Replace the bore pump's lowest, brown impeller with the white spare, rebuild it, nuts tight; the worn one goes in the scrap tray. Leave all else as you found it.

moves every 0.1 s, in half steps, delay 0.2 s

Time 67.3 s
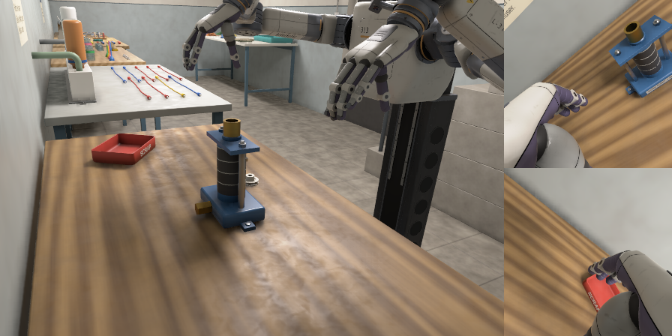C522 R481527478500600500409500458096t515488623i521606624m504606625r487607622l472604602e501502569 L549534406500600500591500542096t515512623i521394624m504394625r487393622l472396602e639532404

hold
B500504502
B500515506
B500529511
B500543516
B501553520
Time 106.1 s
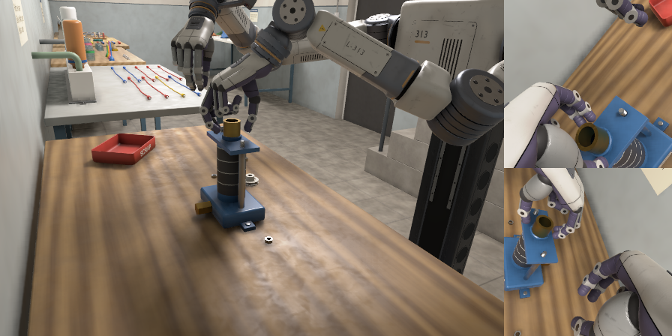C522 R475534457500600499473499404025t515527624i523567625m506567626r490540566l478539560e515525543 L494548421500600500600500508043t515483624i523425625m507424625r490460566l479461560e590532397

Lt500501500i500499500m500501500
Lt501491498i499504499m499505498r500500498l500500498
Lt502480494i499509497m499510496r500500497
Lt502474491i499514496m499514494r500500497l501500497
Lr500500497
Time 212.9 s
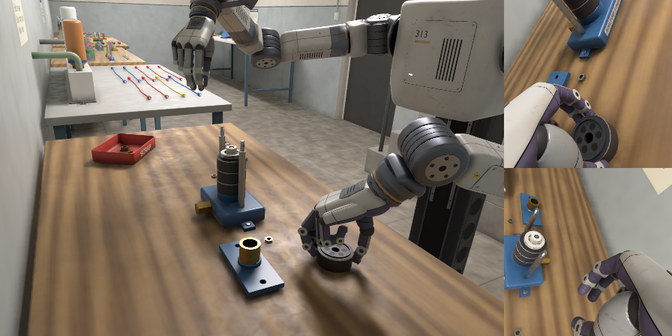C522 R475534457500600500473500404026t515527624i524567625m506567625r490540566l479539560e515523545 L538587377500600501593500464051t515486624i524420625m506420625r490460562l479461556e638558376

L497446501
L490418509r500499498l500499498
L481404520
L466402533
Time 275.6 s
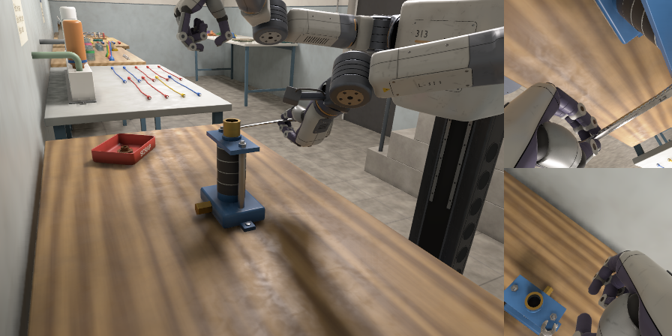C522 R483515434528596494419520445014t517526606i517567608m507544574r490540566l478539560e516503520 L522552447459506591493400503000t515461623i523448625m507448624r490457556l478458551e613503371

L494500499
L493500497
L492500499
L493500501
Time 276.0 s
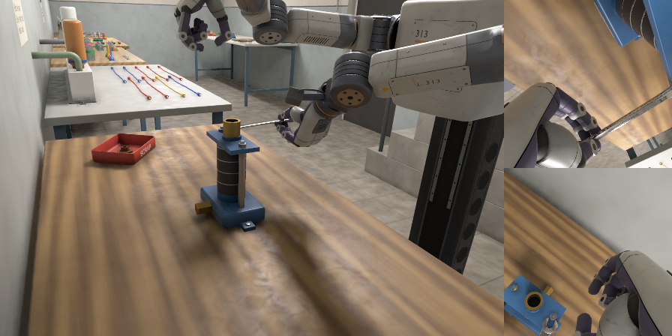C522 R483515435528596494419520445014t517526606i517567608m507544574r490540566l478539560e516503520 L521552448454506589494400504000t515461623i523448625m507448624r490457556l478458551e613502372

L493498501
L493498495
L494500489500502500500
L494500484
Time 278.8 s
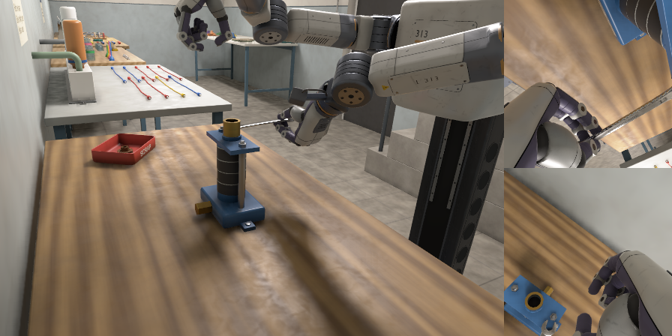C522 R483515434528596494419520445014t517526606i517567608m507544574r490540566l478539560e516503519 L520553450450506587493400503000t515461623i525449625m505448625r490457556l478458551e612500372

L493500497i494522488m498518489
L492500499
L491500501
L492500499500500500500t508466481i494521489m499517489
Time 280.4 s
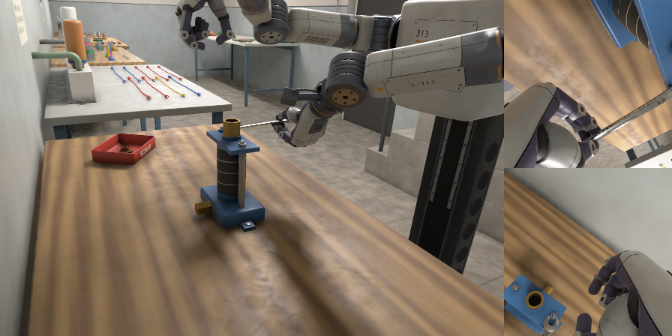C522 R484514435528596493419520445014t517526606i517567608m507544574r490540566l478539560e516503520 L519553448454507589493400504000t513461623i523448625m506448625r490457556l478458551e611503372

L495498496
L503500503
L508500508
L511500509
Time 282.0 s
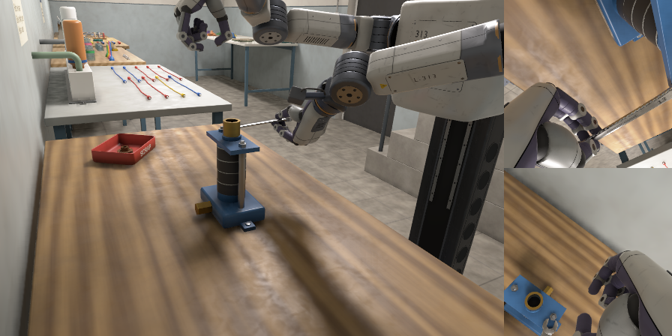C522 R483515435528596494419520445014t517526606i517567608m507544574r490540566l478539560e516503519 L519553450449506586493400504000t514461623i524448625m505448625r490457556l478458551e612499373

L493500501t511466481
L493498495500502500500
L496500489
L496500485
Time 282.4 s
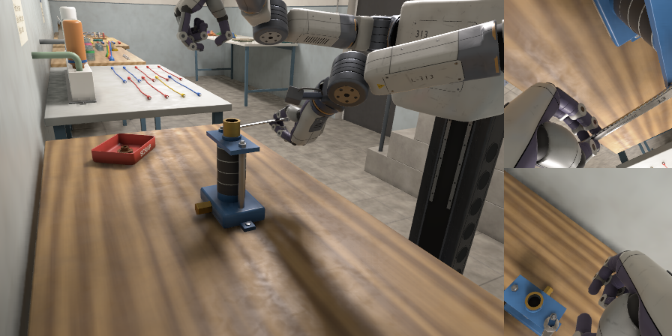C522 R483515435528596494419520445014t517526606i517567608m507544574r490540566l478539560e516503519 L518553450449506586493400503000t514461623i524448625m505448625r490457556l478458551e611500373

L493500482
L490498483502502501500
L486498483
hold
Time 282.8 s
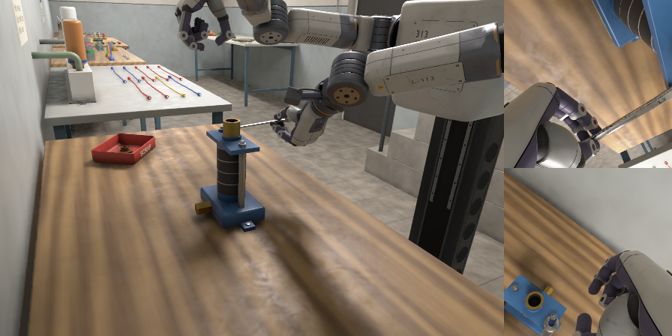C522 R483515435528596493419520445014t517526606i517567608m507544574r490540566l478539560e516503519 L518553449450507587493400504000t514461623i524449625m505448625r490457556l478458551e611501373

L485500485499498502500
hold
Lt512466481i493523487
hold
L489498491t507464479i494520489m499517488
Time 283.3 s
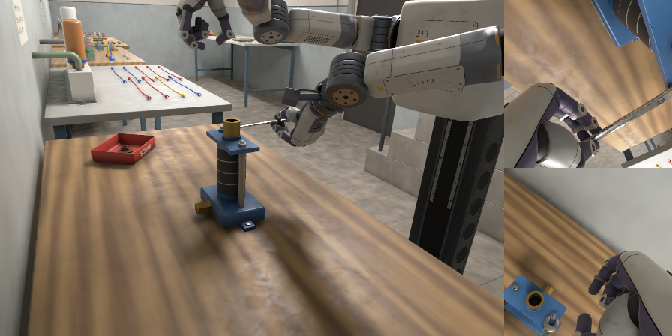C522 R484514435528596493419520445014t517526606i517567608m507544574r490540566l478539560e516503519 L519553449452506588493400503000t513461623i524449625m505448625r490457556l478458551e611502373

L495498496
L503498503
L508500508
L511500509
hold
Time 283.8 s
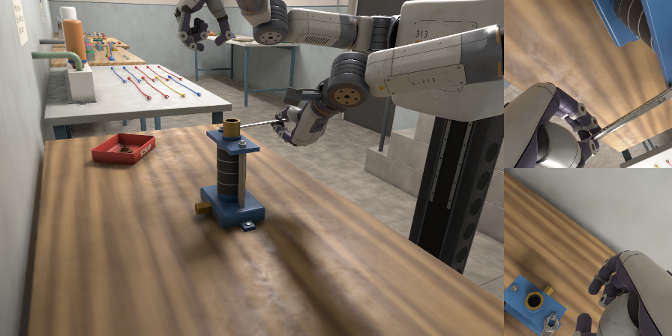C522 R483515434528596494419520445014t517526606i517567608m507544574r490540566l478539560e516503519 L519552449451506587493400503000t513460623i524448625m507447624r490457556l478458551e612501372

hold
hold
hold
L500500500502500494500t508466481i494520490
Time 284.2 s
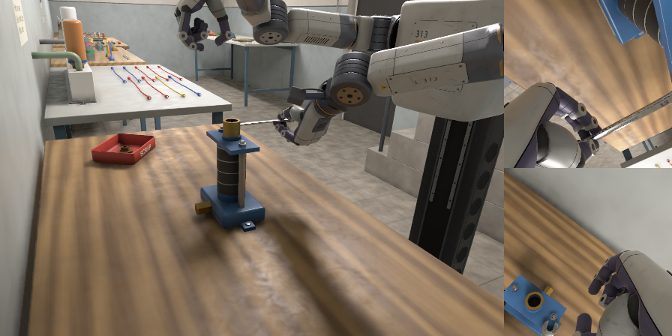C522 R483515435528596494419520445014t517526606i517567608m507544574r490540566l478539560e516503519 L520553450451506587493400503000t513460623i524448625m507447625r490457556l478458551e612501372

L502498501506502487500m498518489
L503498499505502485500t507467482i494519490
L501498498504502486500m498517489
hold
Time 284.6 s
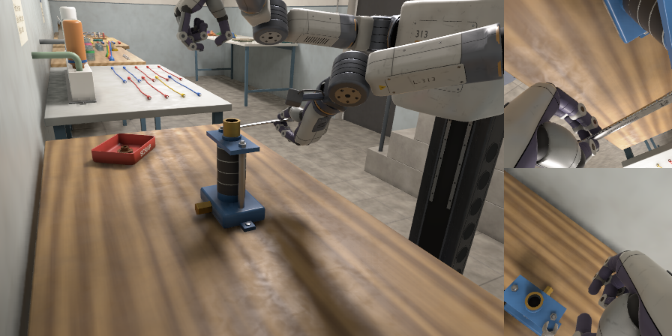C522 R483515434528596494419520445014t517526606i517567608m507544574r490540566l478539560e516503519 L520552450452507587488401501000t513460623i524448625m506447625r490457556l478458551e612501372

hold
L498500499
L497498497
L493498495
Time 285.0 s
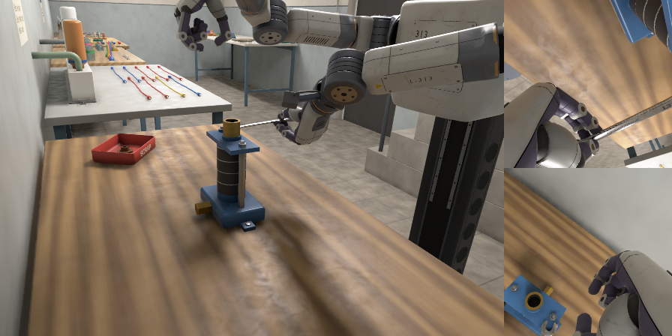C522 R483515434528596494419520445014t517526606i517567608m507544574r490540566l478539560e516503519 L520552450453508588483401500000t513460623i525449625m507447625r490457556l478458551e611501373

L493498495t508468483i494518491
L493500497
L492500499e498518499
L493500501e495514502
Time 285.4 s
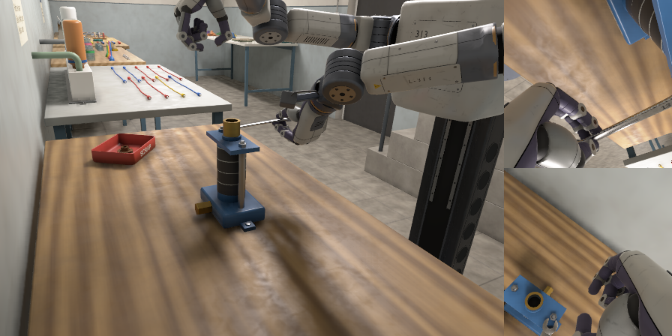C522 R483515434528596494419520445014t517526606i517567608m507544574r490540566l478539560e516503519 L519552449453508588484401500000t513460623i524448625m507447625r490457556l478458551e611502373

L494500499500502500500
L495500496
L496500489
L496500485
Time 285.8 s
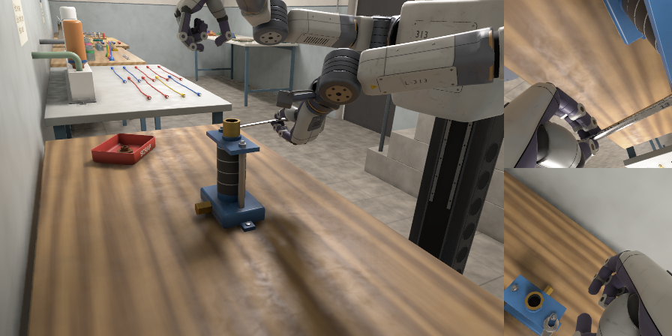C522 R483515435528596494419520445014t517526606i517567608m507544574r490540566l478539560e516503519 L518552449454508588484401500000t513460622i523448625m507447625r490457556l478458551e610504373

L495500482502502501500
L490500483
L487500486500502500500
L486500487
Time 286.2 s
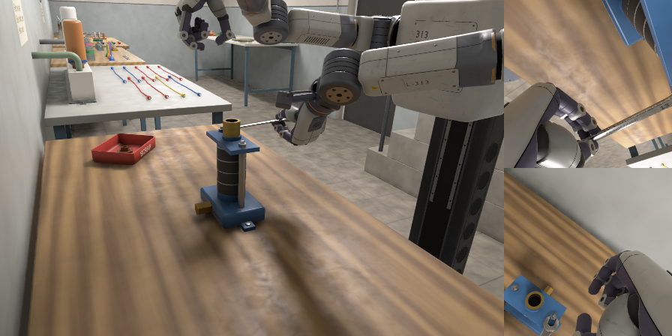C522 R483515435528596493419520445014t517526606i517567608m507544574r490540566l478539560e516503519 L519552448455508589483401500000t512460622i523448625m507447625r490457556l478458551e610505373

Lt511468483m498518489
hold
hold
L494500493
L500500500
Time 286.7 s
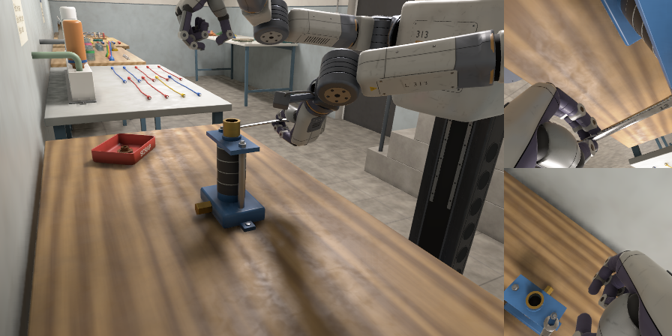C522 R483515435528596493419520445014t517526606i517567608m507544574r490540566l478539560e516503519 L519552448457508590483401501000t512460622i523448625m506447625r490457556l478458551e610505373

L507500505
L510500511
L510500511
hold
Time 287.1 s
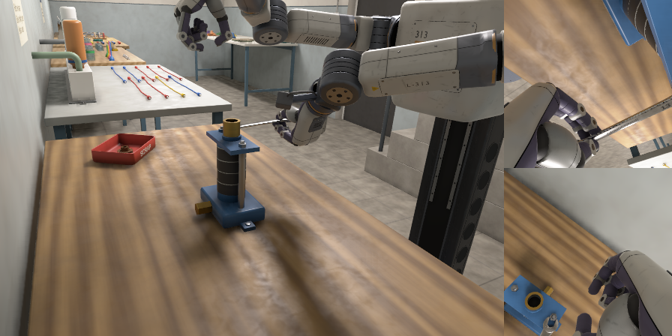C522 R483515434528596494419520445014t517526606i517567608m507544574r490540566l478539560e516503519 L520552448456508589483401500000t513460623i523448625m506447625r490457556l478458551e611505373

L502500501
hold
hold
R504502500500496500500t500501500i500499500 L510482502
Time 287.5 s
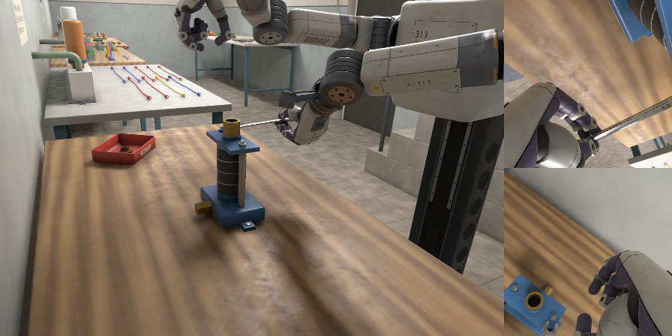C522 R483515434528596494419520445014t517526606i517567608m507544574r490540566l478539560e516503519 L521552449456508589483401500000t513460623i523448625m506447625r490457556l478458551e611504373

R511504500499490502500 L522466499502502501500
R524508500498480506500 L543470477500508504500
R533512499497472507500 L559490454498512506500e558498466
R538516497497466507500 L561504444497514507500e563506466
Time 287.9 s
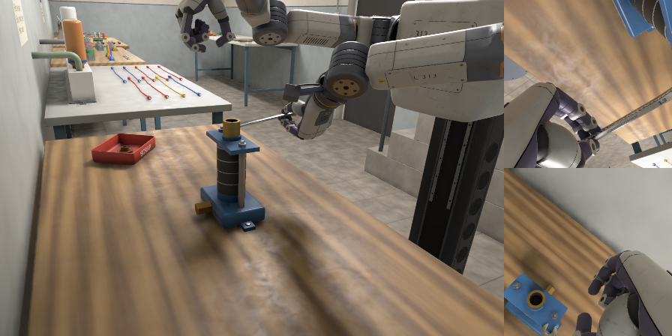C522 R484516434528596494421519441013t517527606i517567608m507544574r490540566l478539560e516504520 L523548449457507590484401500000t514460623i523448626m506447625r490457556l478458551e613503372

R541516496497462507500 L554506449498514506500e555506474
R542518499497460507500e497520518 L542506464498512504500
R542518499497462507500 L529502478498508504500
R542516499494462508500 L514500488
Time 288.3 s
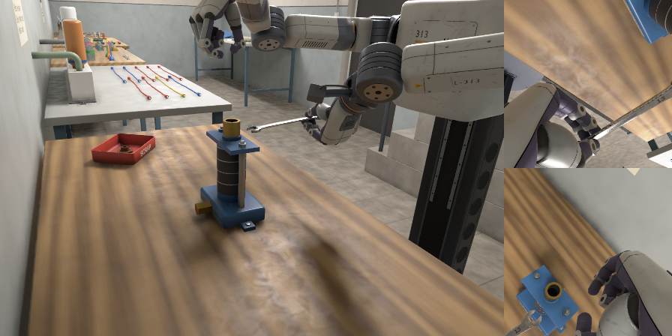C522 R492519434523597498436514424013t517527606i517566608m507544574r490540566l478539560e515508523 L535549439464507593488401503000t514460623i523448626m506447625r490457556l478458551e624503365

R544518499495462507500
R542516499497460507500 L501500498500502500500
R542518499497460507500
R542516499496462509500
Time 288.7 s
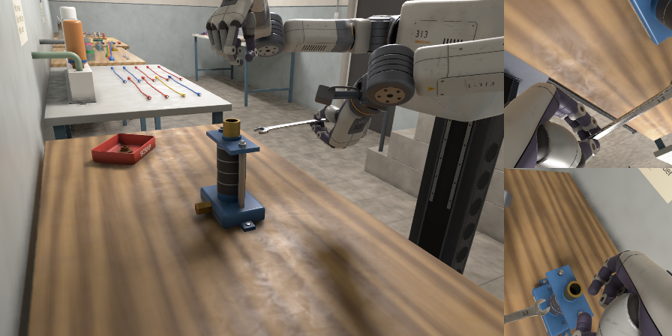C522 R500522434518598501458508410013t517527606i517566608m507544574r490540566l478539560e514512526 L538549437466507594489401504000t514460623i523448626m506447625r490457556l478458551e628504364

R544516499494462508500
R544516499495462507500
R542518499497462507500
R542518499497462507500
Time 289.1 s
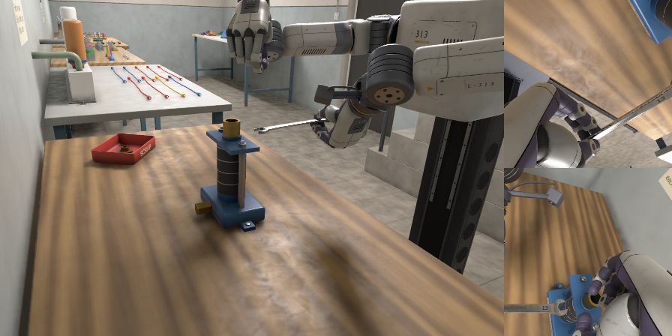C522 R508525434511599502483504402013t517527606i517566608m507544574r490540566l478539560e514516527 L538549437467507594489401504000t514460623i523448626m506447625r490457556l478458551e628504364

R542516499497462507500
R544520499497462507500
R542524499496462509500
R539538500495464507500
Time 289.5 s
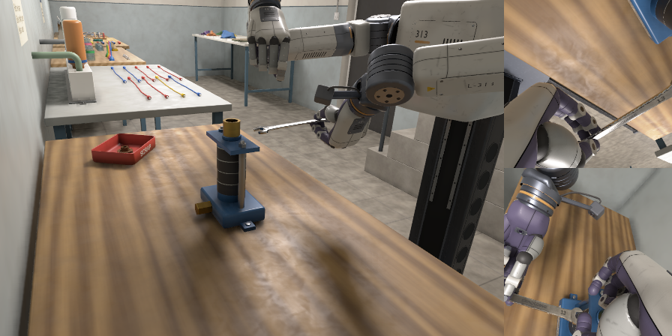C522 R516529434505600502509501400013t517527606i517566608m507544574r490540566l478539560e515520527 L538549437467507594489401504000t514460623i523448626m506447625r490457556l478458551e628504364

R533552499496470505500e504530506
R520556500498482504500
R506548501
R500530500
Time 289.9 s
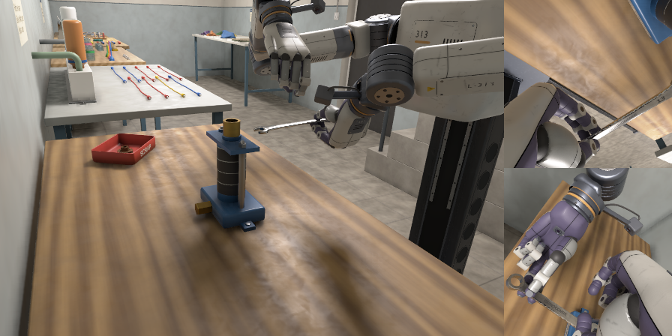C522 R523537433500600500531500405013t517527606i517566608m507544574r490540566l478539560e516525527 L538549437467507594489401504000t514460623i523448626m506447625r490457556l478458551e628504364

hold
hold
hold
R502524501501504498500
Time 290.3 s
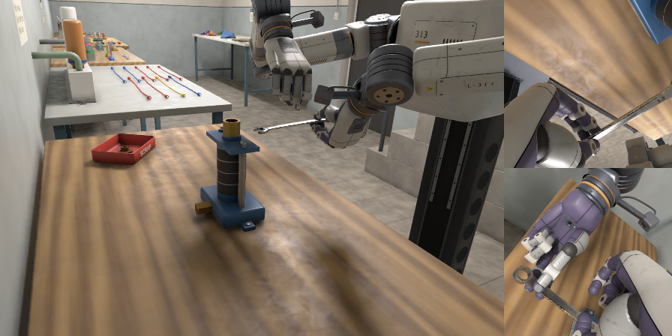C522 R524542433499600500533500405013t517527606i517566608m507544574r490540566l478539560e516529529 L538549437467507594489401504000t514460623i523448626m506447625r490457556l478458551e628504364

R504546502501508498500
R504554502501508498500 Lt507468483i496519491
R502542501
R502524501
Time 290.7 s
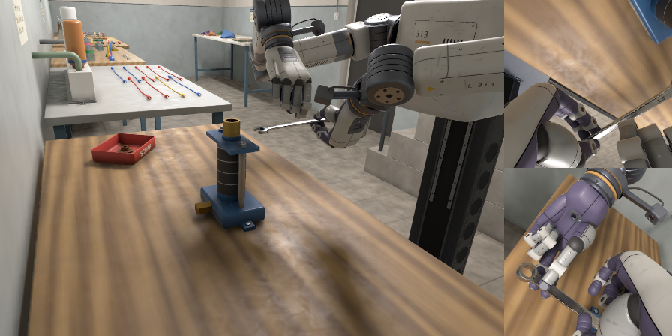C522 R524548433500600500530500404013t517527606i517566608m507544574r490540566l478539560e516531530 L538549437467507594489401504000t514460623i523447626m506447625r490457556l478458551e628504364

Li496521489
hold
hold
Rt500504500i501495500 Li495517491
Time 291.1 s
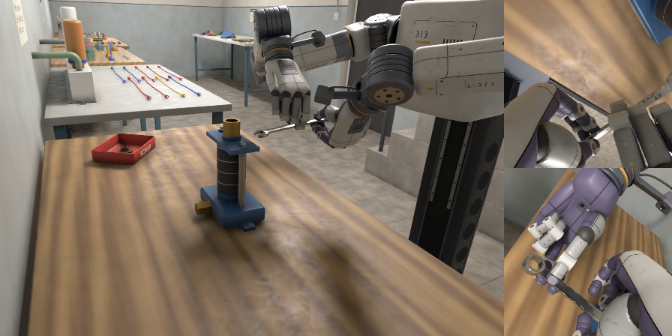C522 R524552433500600500528500404013t517527606i517566608m507544574r490540566l478539560e517534531 L538549437467507594489401504000t514460623i524447626m506448624r490457556l478458551e628504364

hold
Rt500504500i501494500
Ri500495500 Li495519491
Rt500502500i500495500
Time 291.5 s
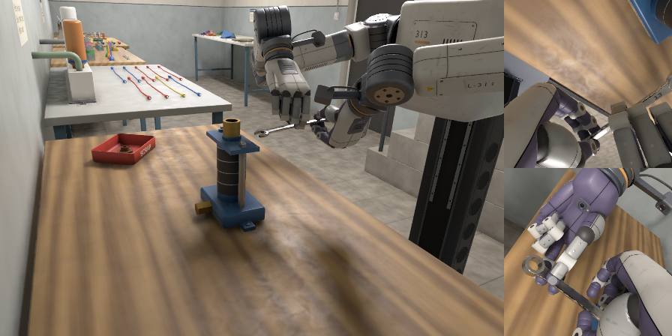C522 R524552433500600500528500404007t517530606i518562608m507544574r490540566l478539560e517534531 L538549437467507594489401504000t514460623i523447626m506448624r490457556l478458551e628504364

Rt500502500i500494500
Rt500503500i500500499 Li493516493
Rt500500499i500498498
Rt501502498i501496497m500500499r500501498l501500498 Li493517492
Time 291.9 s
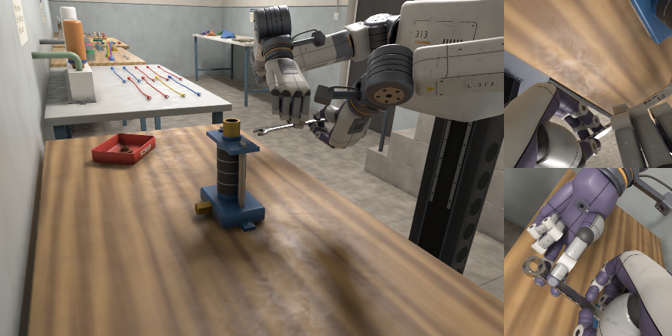C522 R524552433500600500528500404003t517533607i518557609m507544574r490540566l478539560e517534531 L538549437467507594489401504000t515460623i527447626m506448624r490457556l478458551e628504364

Rt501503498i501495498m500500497r500500497l501500497 Lt505470484i495521490
Rm500500497r500500497 Li493520491
Ri500498500m500500497r500500497l501500497 Li492517492
Rt500502500i500498500m500500497r500500497 Li494520491m498516490
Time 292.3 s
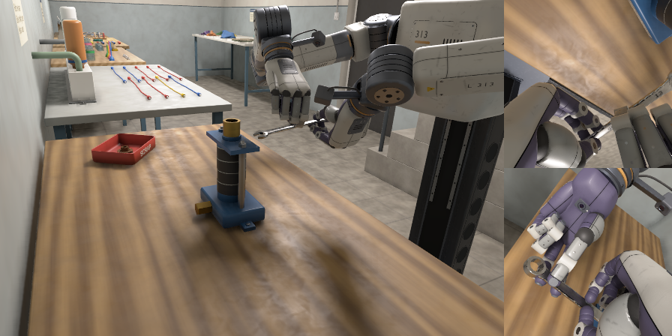C522 R524552433500600500528500404000t518535605i519553606m507544572r490540563l479539557e517534531 L538549437467507594489401504000t516460623i526446626m506448624r490457556l478458551e628504364

Rt499503502i500498502m499500504r500500504l500500503
Rt499503502
Rt500504501 Li496524488
Rt500505500 Lt503470484i496525487
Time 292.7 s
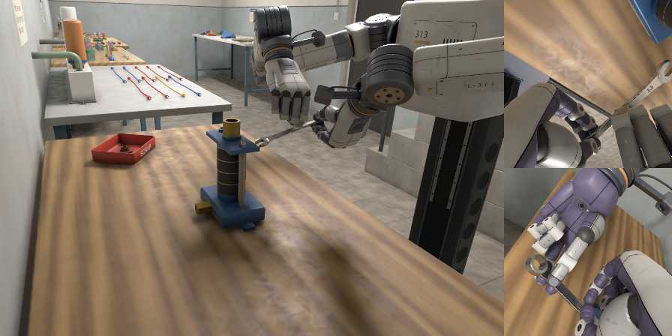C522 R524552433500600500528500404000t518538606i519551607m506543572r490540564l479539557e517534531 L538549437467507594489401504000t516460623i521445627m507449624r490457556l478458551e628504364

Rt500502498i500497498
Rt500502498m500500498r500500498l500500498 Li495521490
Lt502469484i494519491
Rt500499499i500501499l500500499
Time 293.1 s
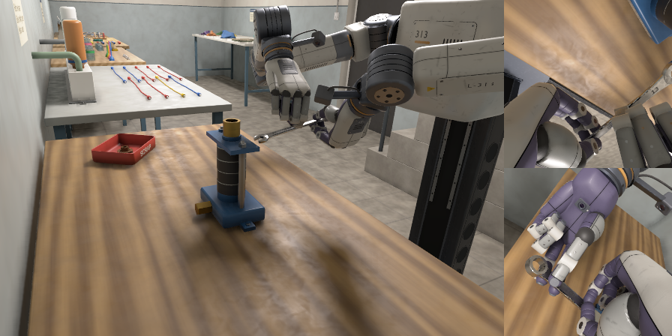C522 R524552433500600500528500404000t517540607i519552608m506543574r490540566l479539559e517534531 L538549437467507594489401504000t517460623i525447626m507448624r490457556l478458551e628504364

Rt500492500i499509500m500500501r500500501l500500501 Li495521490
Rt500488501i498514500m500500502r500500502l500500502
Ri498513501
Ri499507500 Lt502469484i494519491
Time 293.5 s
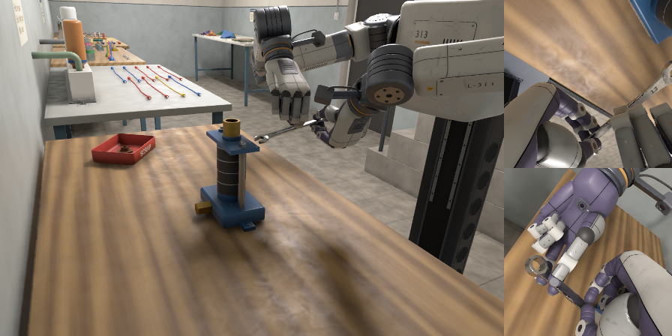C522 R524552433500600500528500404000t517535606i519557607m506543573r490540565l479539558e517534531 L538549437467507594489401504000t516460623i524446626m507448624r490457556l478458551e628504364

Rt500498500
hold
Li494516492
hold
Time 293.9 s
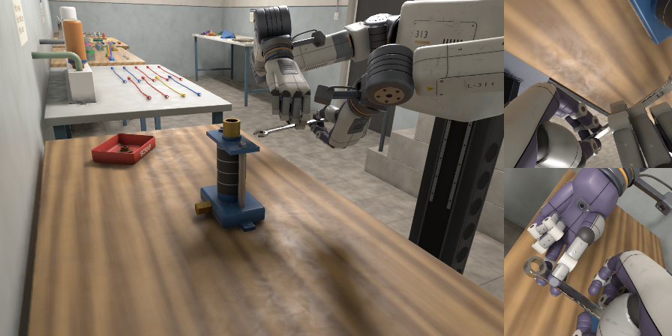C522 R524552433500600500528500404012t517528607i517566608m506543574r490540566l478539559e517534531 L538549437467507594489401504000t516460623i526447626m507448624r490457556l478458551e628504364

Lt502469483i493513494
Lt503468483i493510495
hold
Li493515493
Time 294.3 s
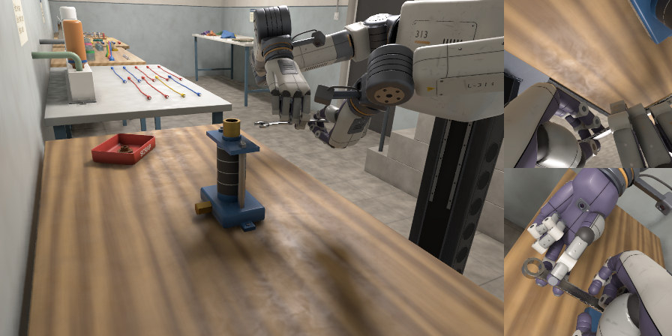C522 R524552433500600500528500404012t517527607i517566608m506543574r490540566l478539559e517534531 L538549437467507594489401504000t515461623i527449625m507447625r490457556l478458551e628504364

R500498500 Lt503470484i493518492
R500488500 Li494520491
R500476500
R501470498 Li493515493
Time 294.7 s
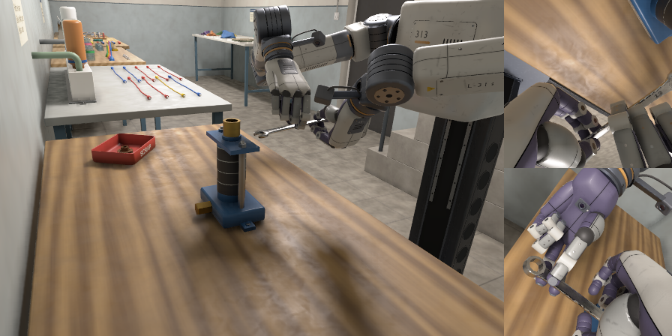C522 R524552433500600500528500404012t517527607i517566608m506543574r490540566l478539559e517534531 L538549437467507594489401504000t515460623i527447626m507447625r490457556l478458551e628504364

R500470500 Li494518491
R500470500 Li495520490
R500474500 Li495522489
R500484500 Li494518491
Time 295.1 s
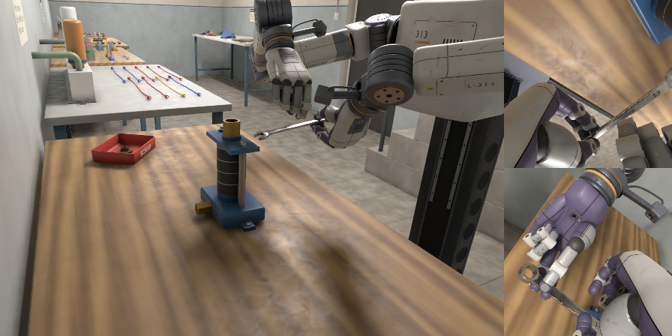C522 R524546433500600500528500404012t517527607i517566608m506543574r490540566l478539559e517531530 L538549437467507594489401504000t515460623i524447626m507447625r490457556l478458551e628504364

hold
hold
Lt504470484i494515493
hold
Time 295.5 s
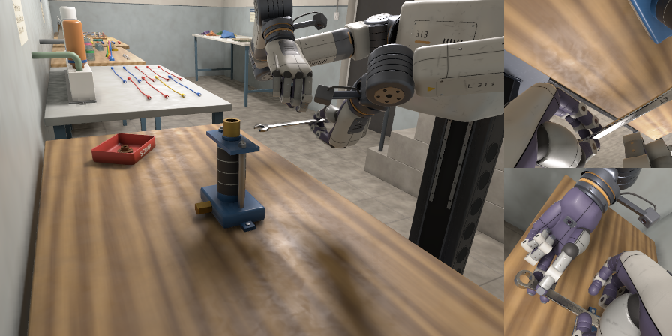C522 R524543433500600500528500404012t517527607i517566608m506543574r490540566l478539559e516530529 L538549437467507594489401504000t514460623i526448625m507447625r490457556l478458551e628504364

R501510498500498500500
R500526496499492502500 Li493513494m497518489
R498538495499490502500
R497538497
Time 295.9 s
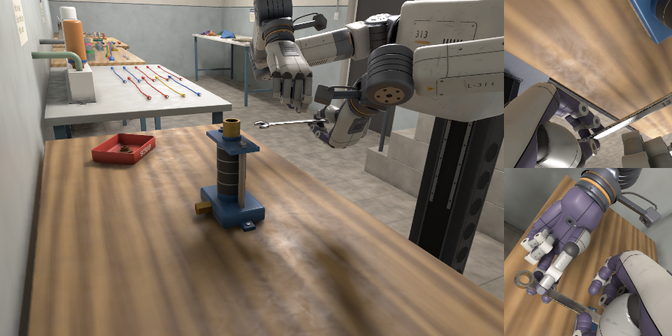C522 R525544433500600500529500404012t517527607i517566608m506543574r490540566l478539559e516530529 L538549437467507594489401504000t515460623i528449625m507447625r490457556l478458551e628504364

R501528498 Li493515493
hold
Li494517491
R500500500 Li495520490m498517490
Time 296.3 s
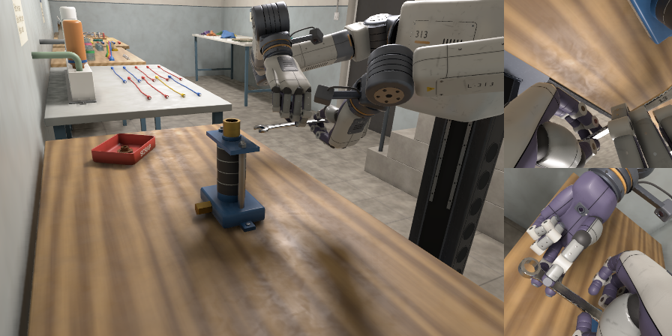C522 R524551432500600500533500406012t517527607i517566608m506543574r490540566l478539559e517533529 L538549437467507594489401504000t514460623i525447626m507447625r490457556l478458551e628504364

Li495522489
Rt500505499i500495500 Li496524488m499514492
Li495521489
Rt500504500i500495500 Li494518491m500514492
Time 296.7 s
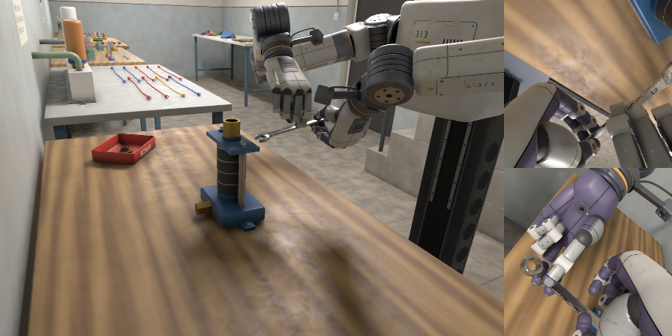C522 R524551432500600500533500406012t517528607i517566608m506543574r490540566l478539559e517534529 L538549437467507594489401504000t515460623i524447626m505448625r490457556l478458551e628504364

Rt500502500i500495500
Ri500495500
Rt500502500i500495500 Li493515493m499516490
Rt500503500i500495500
